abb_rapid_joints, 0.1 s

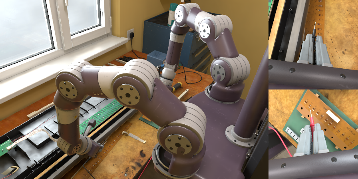R joints 27 45 30 100 54 27 54, 355 -243 827, -1 42 -91, 73 -62 -29, 9. L joints 16 51 38 84 73 42 3, 415 143 809, 8 -65 -76, -100 -4 -7, 8. Torso joints 754. Base. Camera -62 572 1553, 48 -67 -57, -80 -60 4
T_ROB_R: MoveAbsJ [26.5,44.7,30.3,100.3,53.7,27.3,53.5], vmax, fine, tool0;
T_ROB_R: g_MoveTo 8.5;
T_ROB_L: MoveAbsJ [16.5,51.4,37.8,83.9,73.3,42.4,3.3], vmax, fine, tool0;
T_ROB_L: g_MoveTo 8.5;
Set_torso [753.8];
Set_base [0.0,0.0,0.0];

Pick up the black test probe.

T_ROB_R: MoveAbsJ [26.6,44.7,30.3,100.3,53.7,27.3,53.6], vmax, fine, tool0;
T_ROB_R: g_MoveTo 0.0;
T_ROB_L: MoveAbsJ [16.4,48.5,38.5,86.4,73.5,42.3,3.1], vmax, fine, tool0;
T_ROB_L: g_MoveTo 0.1;
Set_base [0.0,-0.1,0.0];
